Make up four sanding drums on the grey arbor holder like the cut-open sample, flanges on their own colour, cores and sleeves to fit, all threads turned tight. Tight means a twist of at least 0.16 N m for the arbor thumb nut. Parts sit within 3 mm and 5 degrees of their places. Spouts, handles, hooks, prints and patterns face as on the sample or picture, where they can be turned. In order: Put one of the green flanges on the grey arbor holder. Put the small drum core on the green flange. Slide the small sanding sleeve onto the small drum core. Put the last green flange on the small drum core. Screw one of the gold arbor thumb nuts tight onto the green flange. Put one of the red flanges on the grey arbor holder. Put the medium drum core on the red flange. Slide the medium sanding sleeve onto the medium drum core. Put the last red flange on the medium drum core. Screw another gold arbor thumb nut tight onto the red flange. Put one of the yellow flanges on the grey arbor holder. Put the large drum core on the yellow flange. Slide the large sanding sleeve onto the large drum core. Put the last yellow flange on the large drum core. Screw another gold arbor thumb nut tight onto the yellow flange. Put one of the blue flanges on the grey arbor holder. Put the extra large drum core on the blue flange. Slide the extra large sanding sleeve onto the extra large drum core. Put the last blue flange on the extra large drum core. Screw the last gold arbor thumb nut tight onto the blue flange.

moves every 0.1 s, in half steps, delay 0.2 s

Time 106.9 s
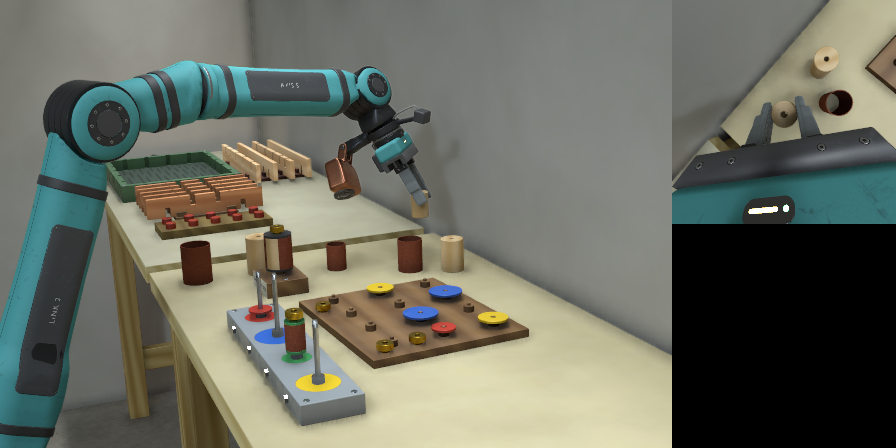C514 R533599696546588488474500403031

R415462379
R415468379500504502500
R415472379
R415476379500504500500
R414478377
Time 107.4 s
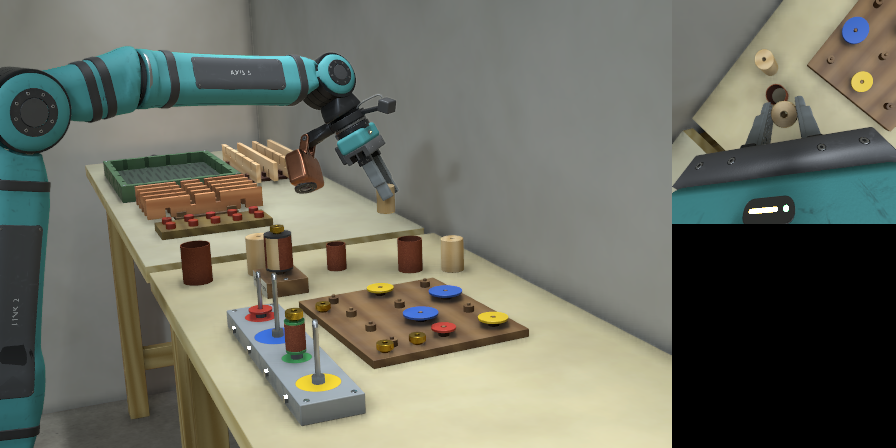C514 R516591672545588487472500404031

R414478377498504500500
R414480377
R414482377500504500500
R414486377500504500500
R412488378500504500500
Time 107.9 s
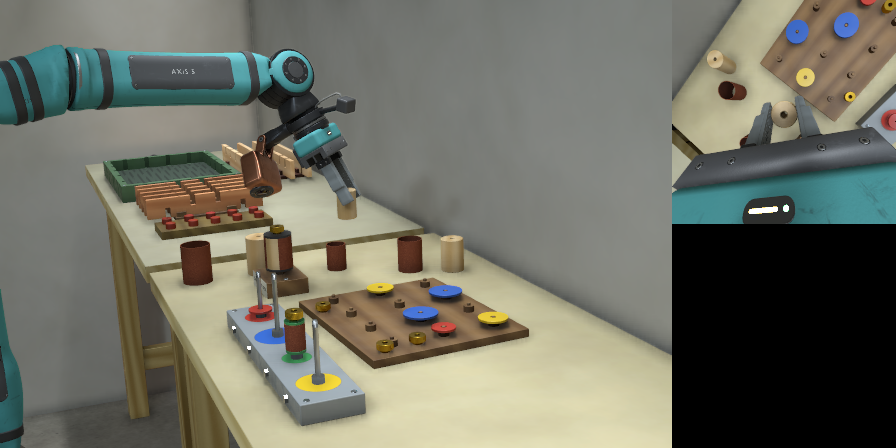C514 R499588647545588486470500404031

R412490378
R414492377498504500500
R414498377
R415504381500504500500
R421516390500504500500
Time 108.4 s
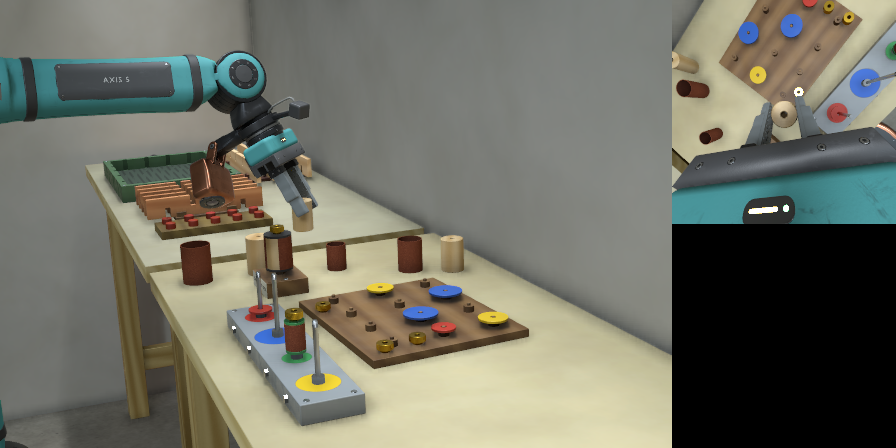C514 R481586621545588485468500405031

R430526403
R448534431
R468534456498502502500
R483524479
hold
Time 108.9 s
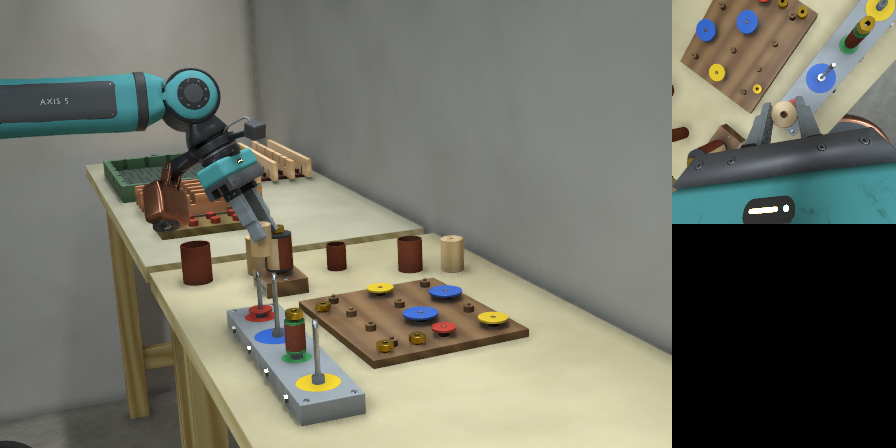C514 R469592603545588485467500406031

R498504498500502500500
hold
hold
hold
R498504500
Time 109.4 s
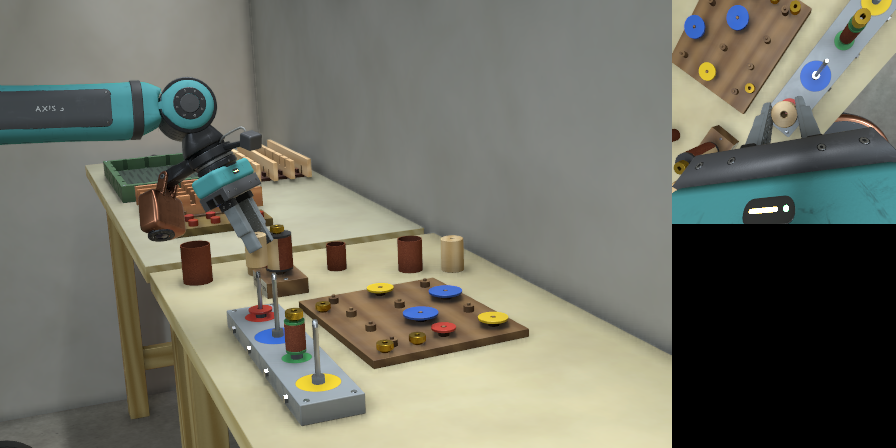C514 R468593602544588484466500406031

R498510502
R498516502
R498520502
R498532500
R498546500
R498560498
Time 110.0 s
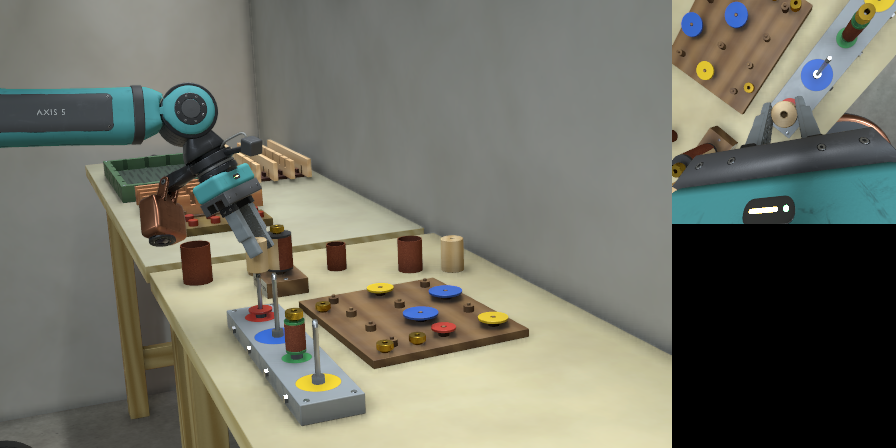C514 R468596603544588484466500406031

R498566500
R498558500
R498542500
R498524498
hold
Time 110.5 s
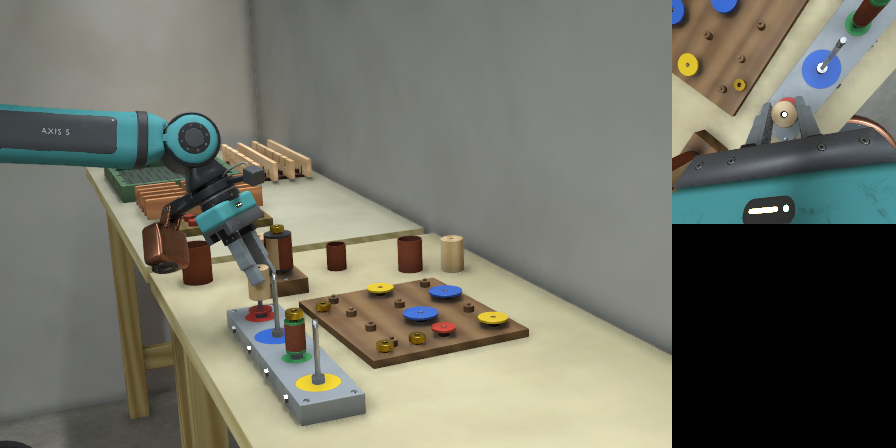C514 R468609603544588484466500406031

hold
hold
R498498500
hold
R498500502
R497500503
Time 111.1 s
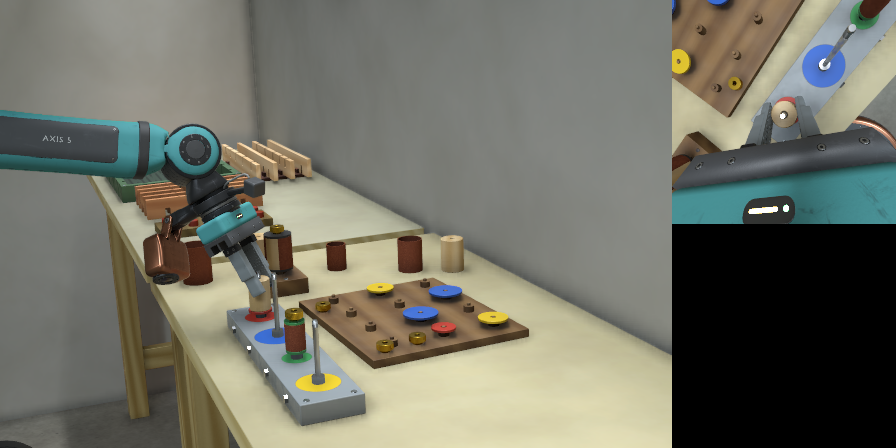C514 R468611603544588484466500406031

hold
hold
hold
R498500502500500500515
hold
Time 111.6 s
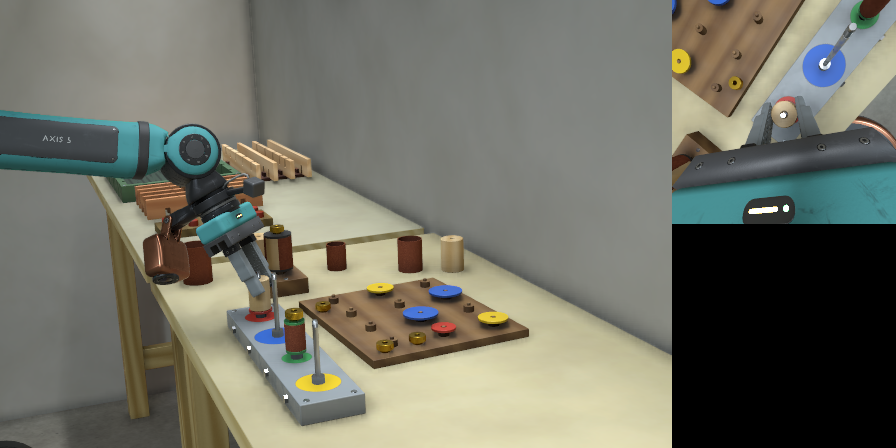C514 R468611603544588484466500406031

hold
hold
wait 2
R498482498500500502500
R496464501503500505500
R497436503504500509500
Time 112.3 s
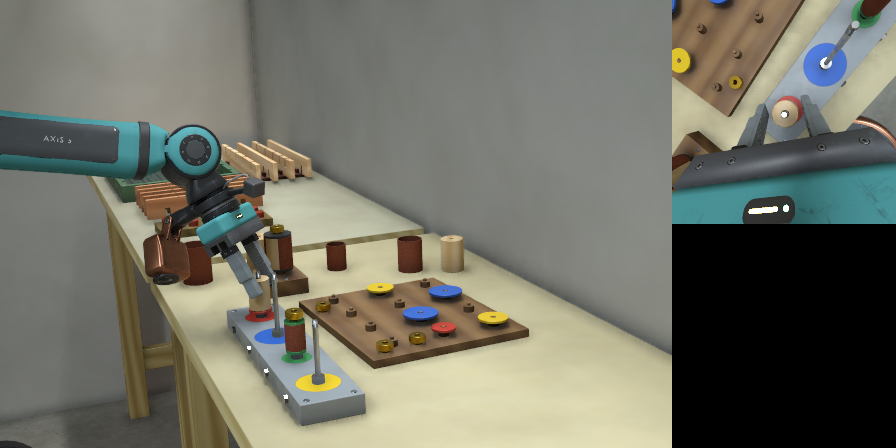C514 R468611603544588484466500406046

R498418511504500511503
R508420537505500513500
R519436570505500515500
R530462602505500515500
R536484621506500517500
